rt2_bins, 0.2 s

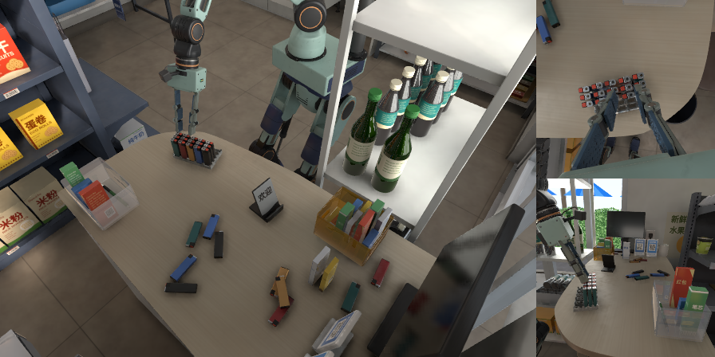R 557 -1 117, 34 17 -92, 46 -89 0, 32. Base. Camera 923 776 866, -43 -47 -77, -74 67 0

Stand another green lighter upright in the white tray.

0 149 158 129 126 131 132 193 128 128 128
